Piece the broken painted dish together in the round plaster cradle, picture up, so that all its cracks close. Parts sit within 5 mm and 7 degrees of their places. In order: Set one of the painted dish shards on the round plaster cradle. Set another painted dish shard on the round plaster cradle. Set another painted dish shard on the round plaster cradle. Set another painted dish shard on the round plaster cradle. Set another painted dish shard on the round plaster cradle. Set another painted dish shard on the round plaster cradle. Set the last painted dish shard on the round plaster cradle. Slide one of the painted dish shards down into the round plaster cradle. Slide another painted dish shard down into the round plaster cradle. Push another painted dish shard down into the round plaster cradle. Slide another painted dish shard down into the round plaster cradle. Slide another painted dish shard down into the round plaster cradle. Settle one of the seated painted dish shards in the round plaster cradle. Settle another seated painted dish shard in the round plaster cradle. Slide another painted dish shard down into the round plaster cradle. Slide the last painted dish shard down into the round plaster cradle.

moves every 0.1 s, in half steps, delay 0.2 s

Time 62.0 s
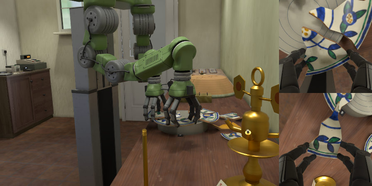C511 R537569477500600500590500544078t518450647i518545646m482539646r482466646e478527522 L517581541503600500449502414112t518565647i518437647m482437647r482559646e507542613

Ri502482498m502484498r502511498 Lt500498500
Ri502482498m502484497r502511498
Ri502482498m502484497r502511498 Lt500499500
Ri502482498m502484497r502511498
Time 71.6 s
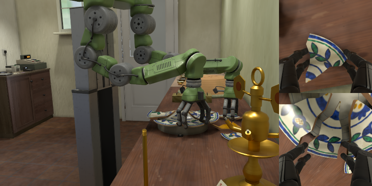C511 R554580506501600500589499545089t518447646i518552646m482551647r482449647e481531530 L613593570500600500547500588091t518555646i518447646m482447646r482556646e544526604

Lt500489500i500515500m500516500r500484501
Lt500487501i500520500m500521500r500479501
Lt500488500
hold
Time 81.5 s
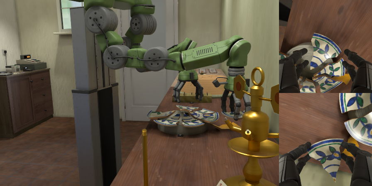C511 R591569496500600499485501599077t519455646i518548646m482550647r482450646e517515518 L559569568500600499597500525098t519557647i518443647m482444647r482557646e505528622

B478452552
B476447558
B475446559
B476450556
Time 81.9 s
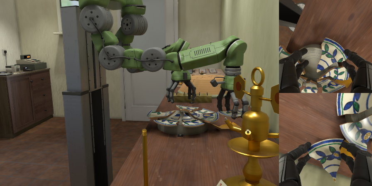C511 R587569501500600499473501596077t519455646i518548646m482550647r482450646e510515513 L545569569501600499593500538098t519557647i518443647m482444647r482557646e483528614

B480456549
L506500505500500500500 B485466538
L504500505 B490479524
hold
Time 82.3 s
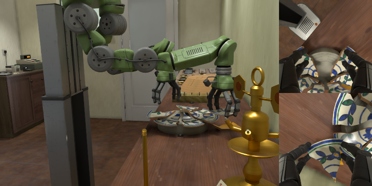C511 R582569506500600500458500591077t519455646i518548646m482550647r482450646e505515507 L529569566501600500585499552098t519557647i518443647m482444647r482557646e463528603

hold
hold
hold
hold
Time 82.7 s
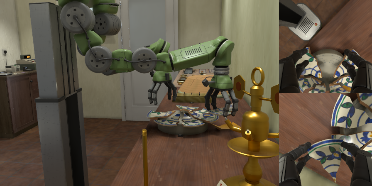C511 R581569508500600500455501589077t519455646i518548646m482550647r482450646e505515506 L528569567501600500584499554098t519557647i518443647m482444647r482557646e461528601

hold
hold
hold
hold
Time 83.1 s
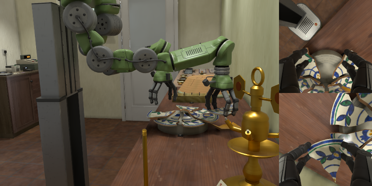C511 R581569508500600499455501589077t519455646i518548646m482550647r482450646e504515506 L527569567501600500584499554098t519557647i518443647m482444647r482557646e461528602

hold
R492498509500506500500 L506500506
R482498516500514500500 L514498512
R470498530500526500500 L531498524
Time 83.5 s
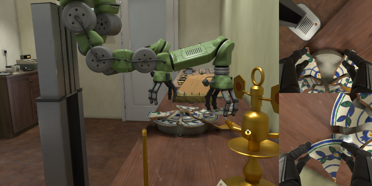C511 R581569508500600499456501590077t519455646i518548646m482550647r482450646e504515507 L528569567501600499584500554098t519557647i518443647m482444647r482557646e461528601

R459498544500538500500 L546498534
R451498557500548500500 L564498545
R447500565500554500500 L574500554e557508488
R443500566500556500500 L576500560e563508493
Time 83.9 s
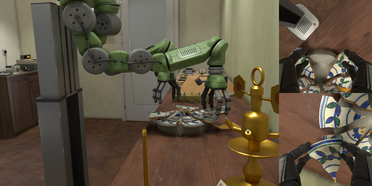C511 R574569516500600499477501597077t519455646i518548646m482550647r482450646e496517510 L536569572500600499584500554098t519557647i518443647m482444647r482557646e468528599

R441500567500558500500e474500512 L572498561502500499500e561500500
R441498567501558502500e481502512 L561498567e550490505
R439498567500558500500 L547498569
R440500569500558500500 L531498566
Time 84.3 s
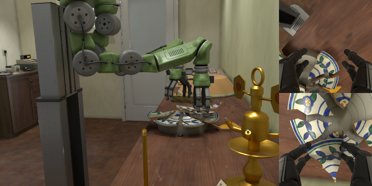C511 R563569530500600499519501598077t519455646i518548646m482550647r482450646e487518515 L552569585499600499584501554098t519557647i518443647m482444647r482557646e480528599

R440500569502558499500 L517498562
R441498567502556499500 L506498553
R441498565501556502500e471506515 L499498542
R441500565501558502500e476516516 L496498528
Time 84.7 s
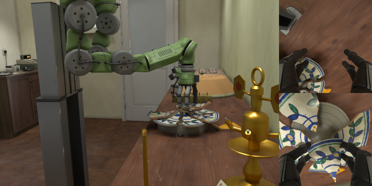C511 R550569545501600499559500581077t519455646i518548646m482550647r482450646e477517518 L559569600500600499584500554098t519557647i518443647m482444647r482557646e484528602

R445502564500556500500e478516515 L495500518
R448504560500552500500
R452506553500548500500
R461506542502540499500
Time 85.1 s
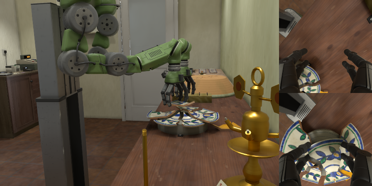C511 R538569559501600498586500550077t519455646i518548646m482550647r482450646e471519521 L558569605500600500584500554098t519557647i518443647m482444647r482557646e484529603

R468506533503532501500t499509500i501483499m501482499r501520499 L497498499
R479506521501522502500
R489504512500512500500
R495502504
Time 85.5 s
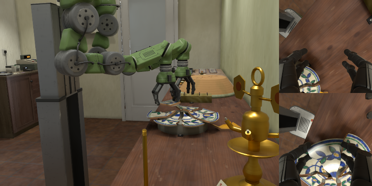C511 R530571568500600499597500524077t519455646i518548646m482550647r482450646e469518523 L558569606500600500584500554098t519557647i518443647m482444647r482557646e484529603

R496500501502502499500
hold
hold
hold
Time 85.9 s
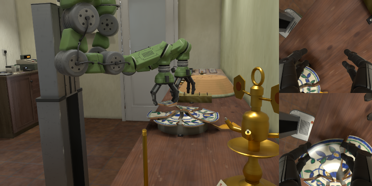C511 R530572569500600499598500520077t519455647i518548646m482550647r482450646e468518523 L558569606500600500584500554098t519557647i518443647m482444647r482557646e484529603

hold
R497500497
R496500495 L497498497
hold
R497498497
hold
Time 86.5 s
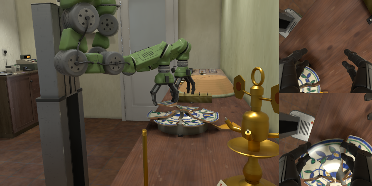C511 R529572569500600499598500521077t519455647i518548646m482550647r482450646e468518523 L558569605500600500584500554098t519557647i518443647m482444647r482557646e484529603

hold
R499502498
R499508498498500501500
R497516499e503518503 Le502498499
R497522499
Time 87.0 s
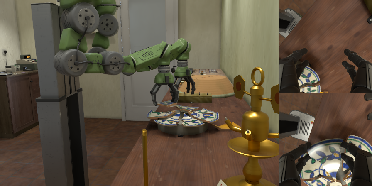C511 R530572568500600499598500521077t519455647i518548646m482550647r482450646e468519523 L558569605500600500584500554098t519557647i518443647m482444647r482557646e484529603

R497524499
R499520498
R497518499
R499514498
